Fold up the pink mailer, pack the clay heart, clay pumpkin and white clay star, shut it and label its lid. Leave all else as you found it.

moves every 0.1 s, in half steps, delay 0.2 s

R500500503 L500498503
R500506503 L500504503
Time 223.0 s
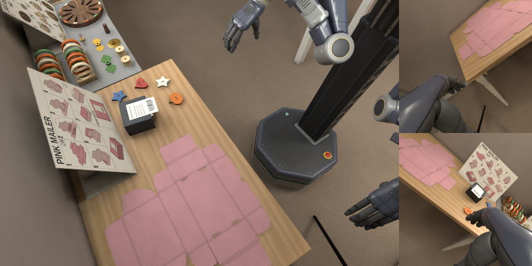C561 R532652429500600500416500446096t515488623i521606624m504606625r487607622l472604602e601641404 L609677290500600500584500554096t515512623i521394624m504394625r487393622l472396602e650667363

R500520503e502518501 L502518501e500518500
R502534501e500536500 L502534501e500536500
R502542501e500542500 L500542503e500544500
R502540501e498540499 L500538503e500542500
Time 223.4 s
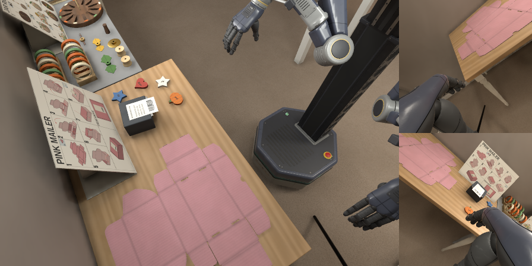C561 R532655429500600500416500446096t515488623i521606624m504606625r487607622l472604602e601642405 L609679290500600500584500554096t515512623i521394624m504394625r487393622l472396602e650668363

R500530503e494534498 L500528503e500536497
R502514504e494518498 L502512501e498520496
Le500504497
hold
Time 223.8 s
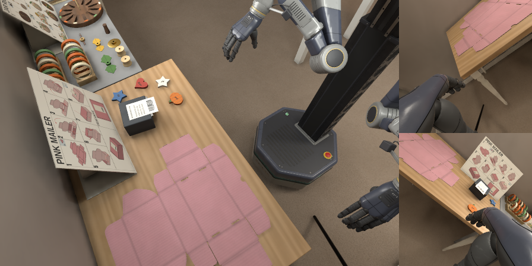C561 R532664429500600500416500446096t515488623i521606624m504606625r487607622l472604602e601651404 L609688290500600500584500554096t515512623i521394624m504394625r487393622l472396602e650677363

R500500503
L500500503
hold
B506505499
B518513497
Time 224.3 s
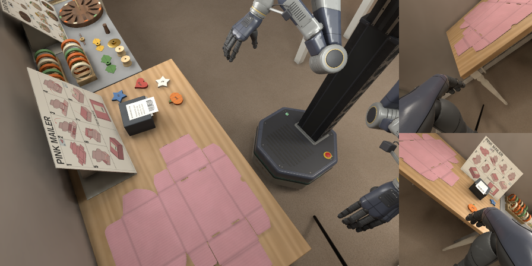C561 R532664429500600500416500446096t515488623i521606624m504606625r487607622l472604602e601652404 L609688290500600500584500554096t515512623i521394624m504394625r487393622l472396602e650678363

B531521495
B539527494
B543530493
B542529493
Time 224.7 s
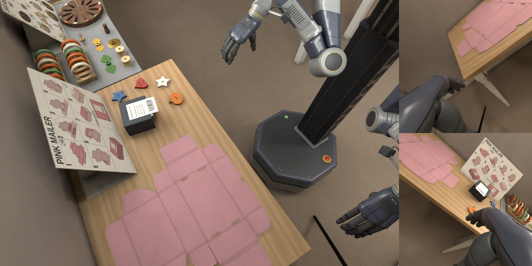C561 R530663424500600499415500447096t515488623i521606624m504606625r487607622l472604602e597652396 L605687283500600499585501553096t515512623i521394624m504394625r487393622l472396602e646678355

B535525494
B524517496
B511508498
hold
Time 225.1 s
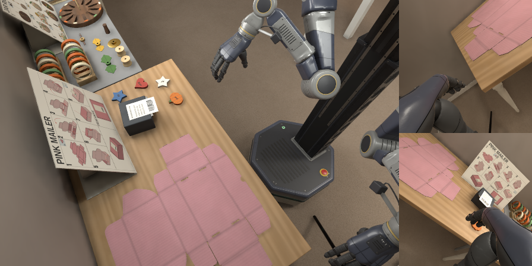C561 R520664403500600501414501449096t515488623i521606624m504606625r487607622l472604602e588652377 L593688262500600501586499551096t515512623i521394624m504394625r487393622l472396602e636678334

hold
hold
hold
hold
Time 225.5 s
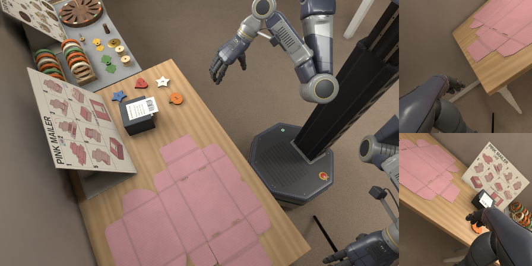C561 R519663402500600500414500449096t515488623i521606624m504606625r487607622l472604602e586652374 L592687260500600500586500551096t515512623i521394624m504394625r487393622l472396602e635678332

hold
hold
hold
hold
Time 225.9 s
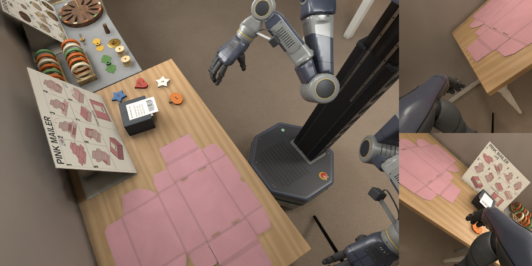C561 R519664401500600500414500449096t515488623i521606624m504606625r487607622l472604602e587652374 L591688259500600500586500551096t515512623i521394624m504394625r487393622l472396602e634678331

R474512468501500498500 L460498501500500497500
R448526434505500497500 L422498501499500494500
R440530422505500497500 L408498499501500493500
R438528424504500498500e502488491 L410498499499500494500
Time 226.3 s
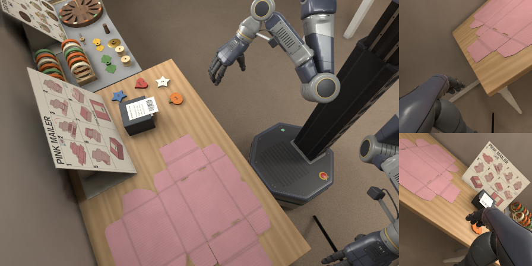C561 R517665399501600500414501449096t515488623i521606624m504606625r487607622l472604602e588651374 L588687260501600500586499551096t515512623i521394624m504394625r487393622l472396602e634678330

R440528425504500498500e492486488 L412496500499500494500
R441528423504500498500e482486488 L411496502499500494500
R441528423506500499500e475486487 L411496502499498494500
R438526424506502499500e469484487 L411496502499498494500
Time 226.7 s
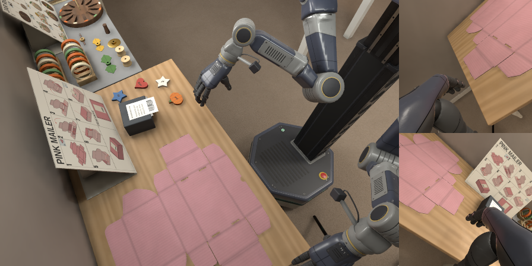C561 R504671381504600505414506449096t515488623i521606624m504606625r487607622l472604602e588649372 L568687259506600501586494551096t515512623i521394624m504394625r487393622l472396602e629675321

R438528424504502498500e462484487 L411496502500500497500
R438528424504500498500e456482487 L412498500500500497500
R440528425503500500500e451480491 L412498500499500494500
R440528425503500500500e447476493 L411496502499500494500
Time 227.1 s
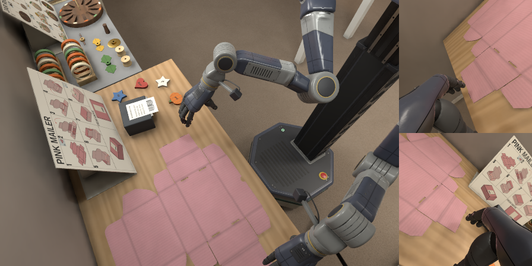C561 R491678364507599509414511450096t515488623i521606624m504606625r487607622l472604602e581646369 L548687259511599501585490552096t515512623i521394624m504394625r487393622l472396602e619670311

R440530425504500498500 L412502500499500494500
R441536431504500498500 L417514497498500496500
R446554446504500498500 L432536491498500496500
R455566463503500500500 L453554488498500496500
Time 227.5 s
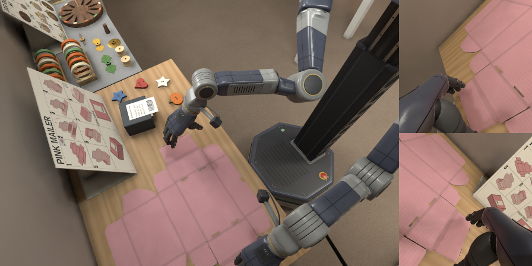C561 R477685347509599513415515450096t515488623i521606624m504606625r487607622l472604602e569640367 L528687258516599502584485552096t515512623i521394624m504394625r487393622l472396602e606661303

R476544483 L479540491500500497500
R494514498
hold
R503498503
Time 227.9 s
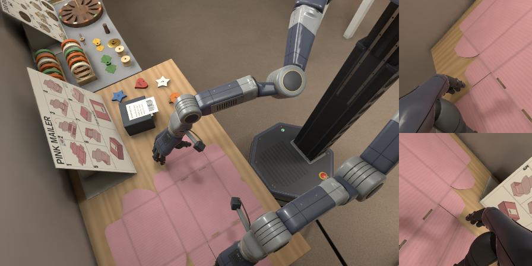C561 R468696338511598516415518450096t515488623i521606624m504606625r487607622l472604602e557639370 L517697256520598502584482552096t515512623i521394624m504394625r487393622l472396602e598655302

R502500501500500500500
hold
R497508503 L499508502
R497524500 L499526502
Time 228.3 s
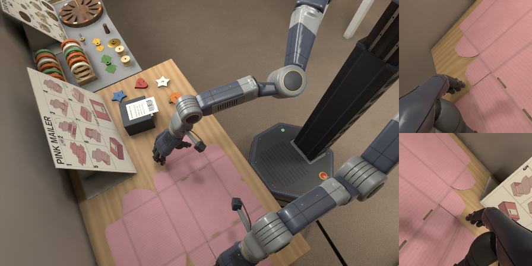C561 R468696338510598516415517450096t515488623i521606624m504606625r487607622l472604602e557639370 L518696255520598502584482552096t515512623i521394624m504394625r487393622l472396602e598655302

R499534502 L499534502
R500528503 L500528503
R507516501 L504516508
R517512501 L509512518
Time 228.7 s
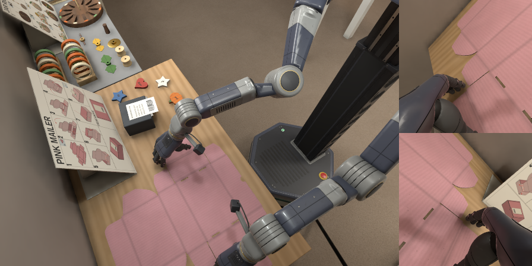C561 R468700338511598516415518451096t515488623i521606624m504606625r487607622l472604602e556641372 L517700255520598502584482552096t515512623i521394624m504394625r487393622l472396602e598656302

R523510506e518504494 L512510523
R526510516 L518510528m502502501
R530508527m502495502 L527510533
R534508538m502493502 L535508539m503505502
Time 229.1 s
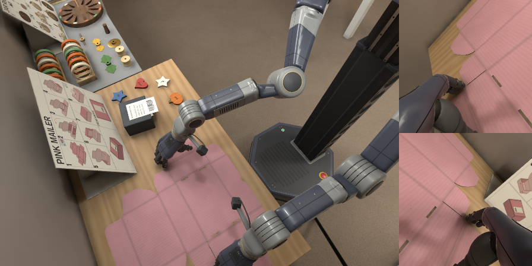C561 R469702338509598516414515451096t515488623i521606624m502610624r487607622l472604602e559642371 L517702257518598500584484552096t515512623i521394624m502391624r487393622l472396602e600658304

R539508544m501491503 L539508544m503507502
R540508549m501490503 L539510547m502508502
R542508550m500490502 L541510551504500495500m501508502
R543510551m500491502e535518508 L544510554i501501501m501509502
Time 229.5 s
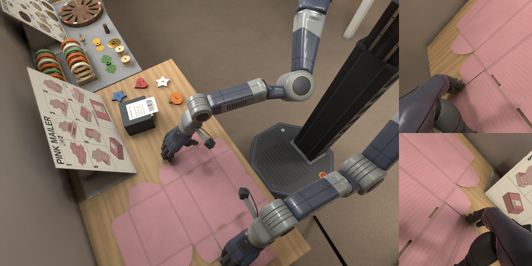C561 R475702345508599515414515450096t515488623i521606624m505611624r487607622l472604602e567646372 L523702264517598500584485552096t515512623i521393624m504389624r487393622l472396602e606664308

R544510554e536518509 L545510555
R545510555m499493502e535520514 L545510555i501502501m501508502
R544510554 L544510554
R542510553 L542510553
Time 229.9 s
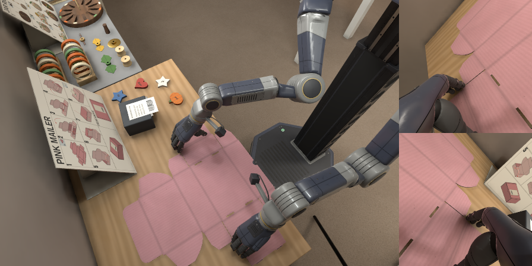C561 R482702353508599515414514450096t515488623i521607624m505607625r487607622l472604602e577651374 L530702273517599500584486552096t515512623i521394624m504392625r487393622l472396602e614671316

R542510550i500498501 L540510549
R537510546 L537510546
R534510541 L534510544m500506501
R529510537m499494501e518508510 L531510538
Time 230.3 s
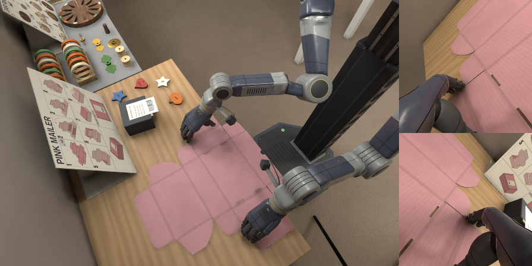C561 R491702364508599515414514450096t515488623i521607624m504606626r487607622l472604602e585657379 L539702283517599500584486552096t515512623i521394624m504394625r487393622l472396602e621675323

R523510529 L523510529
Lm501505501
R506510508
Lm501504501
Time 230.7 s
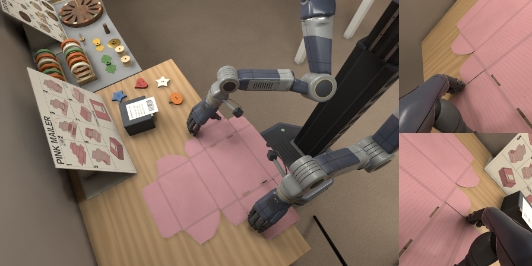C561 R497702371508599515414514450096t515488623i521606624m504606625r487607622l472604602e590659382 L545702291517599500584486552096t515512623i521394624m504395625r487393622l472396602e626677328

Rm500495501 Li500501500
Re492510509
Re487528531 Lm501503502
Re485538547
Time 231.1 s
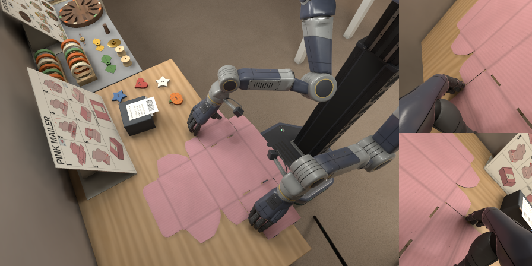C561 R497702371508599515415514450096t515488623i521606624m504606625r487607622l472604602e590659382 L545702291517599500584486552096t515512623i521394624m504395625r487393622l472396602e626677328

Re481538552
Rm501496501e478534552 Li500501501m502502501
Re478530549
Re478524546
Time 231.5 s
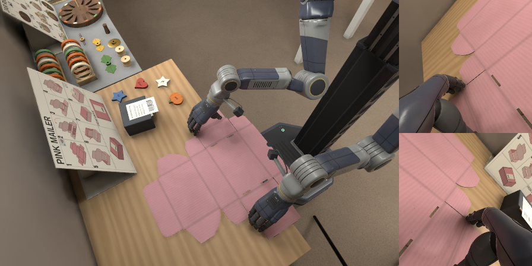C561 R497702371508599515415514450096t515488623i521606624m504606625r487607622l472604602e587667391 L545702291517599500584486552096t515512623i521395624m504395626r487393622l472396602e626677328

Re477520543 L505510507
Re478518539 Lm502502501
Re478514536
Re479512532 Lm502502501
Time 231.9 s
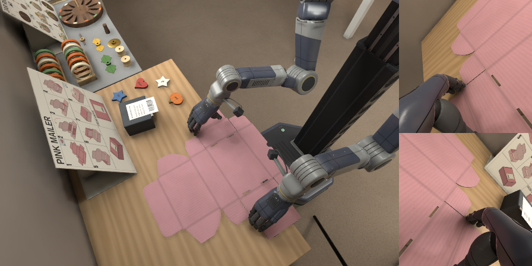C561 R497702372508599515415515450096t515488623i521606624m504606625r487607622l472604602e583672402 L545702291517599500584485552096t515512623i521395624m504395626r487393622l472396602e626677328

R502502504m500497502e479506522 L502502504t500494502i500510502m501507500r500507500l500505503
R499486502e479500501 L497482503t500488501i500515501m500512499r500512500l500509505
R505472494500500497500 L490466497508496496500t500489501i500514500r500512500l500509504
R525472482493500505500m500501499 L482460490516486500500t500489500i500509500m500511500r500512500l501510504
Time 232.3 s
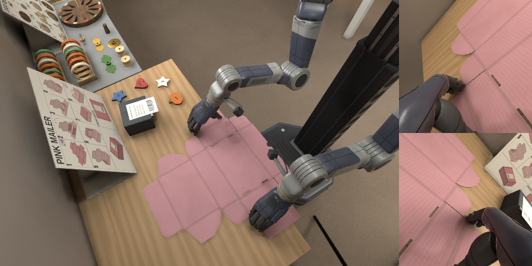C561 R497702372509598515415515450096t515488623i521606624m504605625r487607622l472604602e579675409 L545702291518598500584485552096t515511623i521397625m504395626r487395622l472397603e626677328

R544480474491500511500i500501500m500503499 L479464485523478501500t500490500i500511500m500513501r500512500l501508503
R551486472490500512500m500503499 L478468482526474500500t500488500i500505500m500512500r500512500l500510502
R550486471488500511500 L477472481526474500500t500490500i500503500m500505500r500505500
R548488470487498513500 L477476478526474500500t500497500i500503500m500504500r500505500
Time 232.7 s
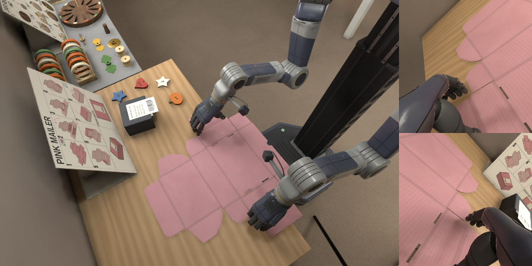C561 R502697368505599512414511450096t515488623i521605624m504604626r487607622l472604602e580676413 L542695290518598513578478558068t515496625i521414626m504412626r488412622l473409608e618674321

R548490470489498514500 L476480475524474502500t500497500i500504500l500502500
R548492470490500512500 L478482477524474502500t500497500i500502500m500502500r500502500
R549494468488500511500 L479484475524474502500t500500499i500501500m500501500
R549496468488498511500 L479488475523474501500t500497500i500503500m500502500
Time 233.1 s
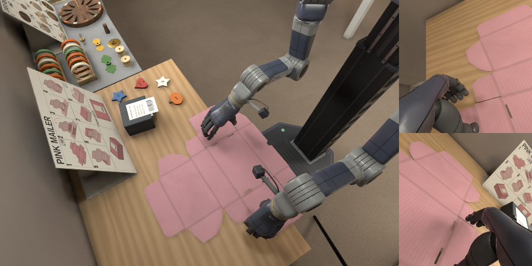C561 R512695361495600503414497449096t515488623i521604625m504606626r487607622l472604602e584678425 L536689285513593535566466567054t515488625i521420626m504419626r488420622l472417609e610669314

R548500467488498511500 L479492478524474499500t500499500i500501500m500501500
R548504464487500513500 L480496481524474502500t500499500
R544512469489500514500 L481498479524474502500
R533528475490498512500 L481500479524476502500e485478477
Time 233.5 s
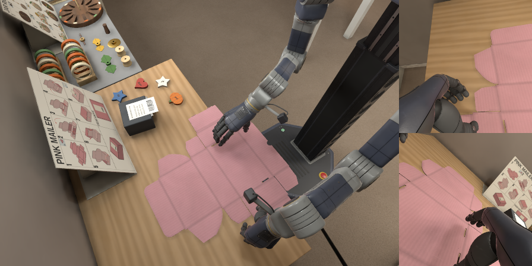C561 R522694353486599494415485449096t515488623i521604625m504606626r487607622l472604602e584678434 L531686281504584554552452571049t515485624i521422626m504421626r488420622l472418610e603663309

R523534485490498510500 L482500478523474501500
R512520495 L482502478523474501500
R503504500499500502500 L482502480524474502500
L484504479524474502500
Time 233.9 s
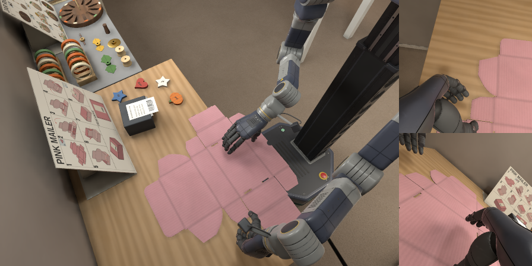C561 R529698347478597487417474450096t515488623i521604625m504606626r487607622l472604602e582678441 L526686277493574567540441570049t515485624i521421626m504421626r488420622l472418610e599658305

R502500501 L487504479523474501500
L487502481523474501500
L489502485524474502500
L490504484524474502500
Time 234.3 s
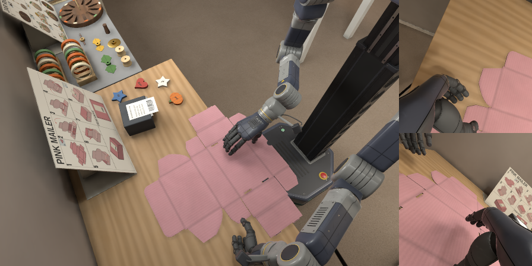C561 R530699346476596486418472451096t515488623i521604625m504606626r487607622l472604602e582678441 L521687271476558578526427563049t515485624i521421626m504421626r488420622l472418610e596654302

L491502485523474501500
L492504488524474499500
R500500503 L492504488524474502500
R500506503 L495504488524474502500
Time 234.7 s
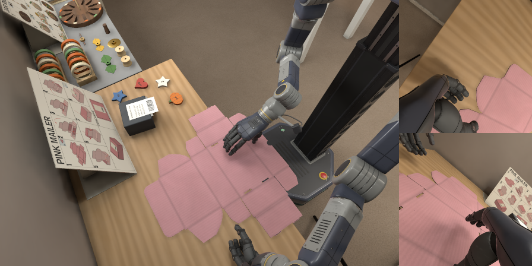C561 R530699346476596486418472450096t515488623i521604625m504606626r487607622l472604602e582678441 L518687268460543581515416552049t515485624i521421626m504421626r488420622l472418610e594650299

R500510503 L498506490524474499500
R502512501 L498506490523474501500
R502512501 L498508493524474502500
R502512501 L497510500526474500500
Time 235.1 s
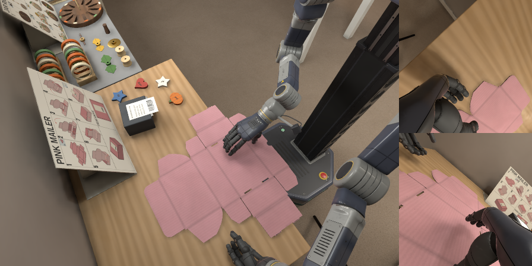C561 R530701346476596486418472450096t515488623i521604625m504606626r487607622l472604602e582678442 L515688265443527578506407536049t515485624i521421626m504421626r488420622l472418610e594649298

R502514501 L495512503523474501500
R500514503 L494514508523474501500
R500510503 L494514511524474502500
L495516512526476500500
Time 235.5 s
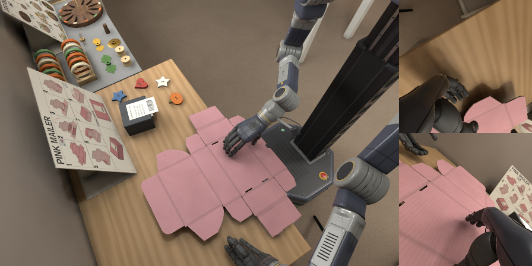C561 R530704346476596486418473450096t515488623i521604625m504606626r487607622l472604602e582678442 L514690263428513569501402519049t515485624i521421626m504421626r488420622l472418610e595651299

L488514518520480501500
L470506527510492500500
Rt501500500 L457504540503502500500m500498500
L452504546500506500500
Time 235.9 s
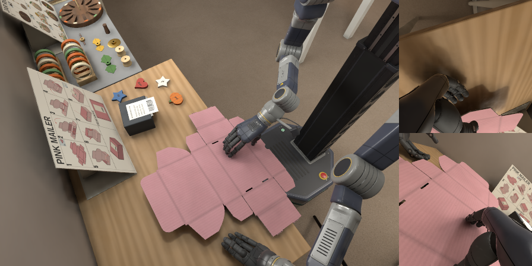C561 R530704346476596486418472450096t515488623i521604625m504606626r487607622l472604602e582678443 L511692265417501556500400502049t515485624i521421626m504422626r488420622l472418610e596655303

L457504550500506500500m500497500
L461504551500508500500m500496500
R500504500504500495500m500500499 L468504546
R499502502511502483500 L483504527m499495499
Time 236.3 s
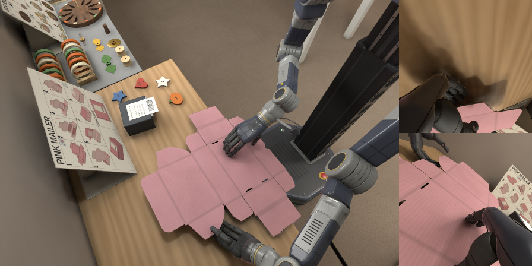C561 R530704346476596486418472450096t515488623i521604625m504606625r487607622l472604602e582678443 L503692272418500557500400500048t515485624i521421626m504423625r488420622l472418610e592654306

R497500500517502476500t501499500 L498504512502502501500
R498498499520500472500
R498498499521500471500m500498501
R498498499523500469500 Lm499494500l500501500
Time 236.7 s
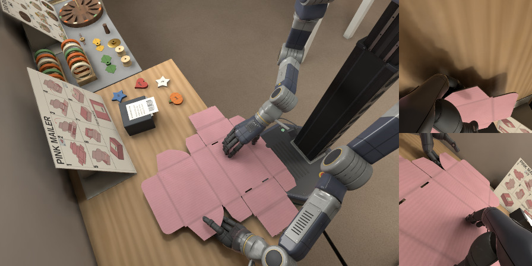C561 R530704347486599493415485450096t515488623i521604625m504608624r487607622l472604602e583678436 L497692279420500559500400500049t515485624i521421626m504422625r488420622l472418610e590653308

R500504500519500474500t499501500m500496502
R505516504511500483500i500502499 Lm499494501r500501500
R511526509m501494503 Lm499493501l501503500
R514534511m501493503 Ll501504500
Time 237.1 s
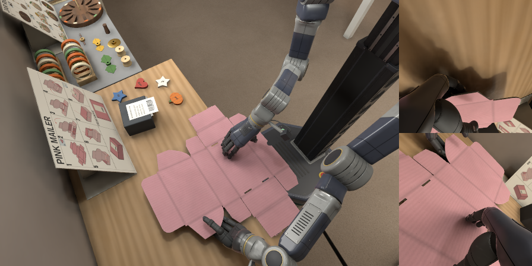C561 R530703346505600507414508449096t516488623i521604625m503610624r487607622l472604602e584678421 L497692279420500560500400500049t515485624i521421626m504422625r488419622l472416609e590653308

R514538511m501491504 L501506506
Rm502489504 Lr500501500l500504500
Rm502486505 Ll500504500
R507534511m503484505 Lr500501500
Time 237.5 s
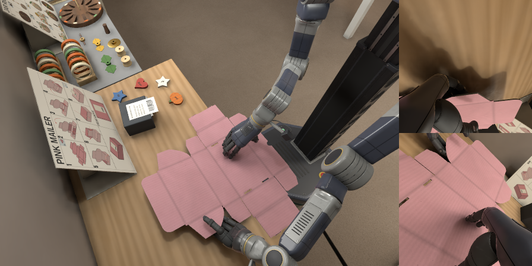C561 R531703346504600505414506449096t515488623i521604625m503613623r487607622l472604602e584678423 L497692279420500560500400501049t515485624i521421626m504420626r488420622l473417609e590653308

Ri501503499m503483506 Lm500495499l500504501
Rm503481506
Rm503480506
R506534508m503478505 L502502507496504505500l500505501
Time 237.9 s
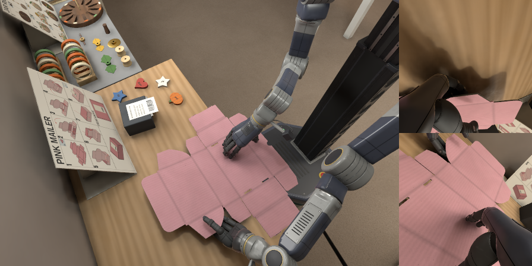C561 R531704347502600504414504449096t515488623i521605624m503614623r487607622l472604602e584678424 L497692279420500560500400501049t515485624i521421626m504421626r488420622l472417609e590653308

Rm503477505 L504492511484506513500
Rm503476505 L507484514476506519500
Rm503476505 L509476515475508524500
Ri500501500m503475505 L512472517475508524500m500502500
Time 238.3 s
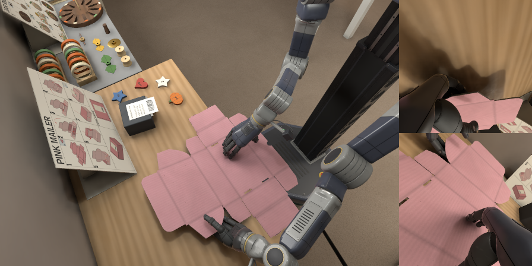C561 R531703346501600504414503450096t515488623i521606624m503612623r487607622l472604602e584678424 L498692280421500561504400506050t515485624i521421626m504419625r488420622l473419609e591655310

Rm504474505 L512472517474508522500m500505500
Ri500499500m504474505 L510472519474510522500l498502500
Ri500499500m504473505 L513474519475512524500
Rm503472504 L515474520477514522500
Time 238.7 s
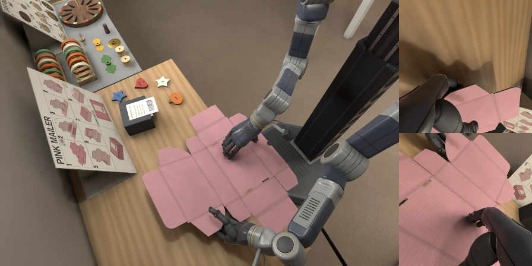C561 R530703346501600504414503450096t515488623i521606624m503611624r487607622l472604602e584678424 L500687283424500566522406525051t515485624i521421626m504418625r488420622l474419609e596663317

Rm503471504 L516476518477514522500
Rm503471504 L518476520477514522500l498501500
Rm503470504 L521476522477514522500m500501501
Rm503470503 L523476522477516522500
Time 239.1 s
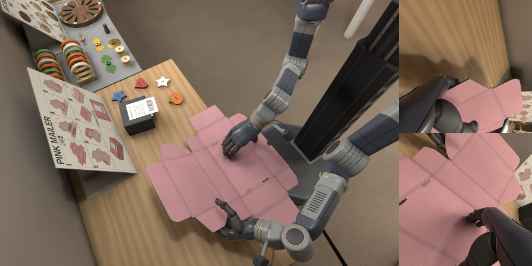C561 R530703346501600504414503450096t515488623i521605624m504610625r487607622l472604602e584678424 L504681287431501572540417540050t515485624i521421626m504420625r488420622l473420609e600667321

Rm503469503 L525480520478514523500
L525480520478512523500l500500501
L528482523478510526500
L531482523478508526500m500502499l501499500
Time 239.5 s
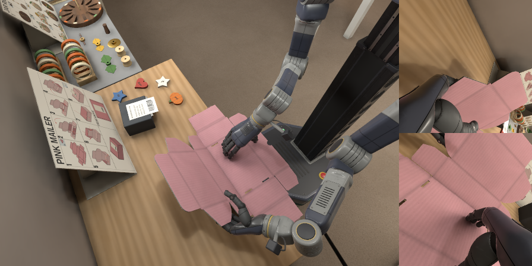C561 R530703346501600504414503450096t515488623i521605624m504609625r487607622l472604602e584678424 L509677291438503579558434548050t515485624i521420626m504420626r488420622l471420609e605670325

Rm503469502 L532484524478508526500i500501499l501499499
L535486524478508526500r500501499
L538492523480508528500
L536496522480506528500
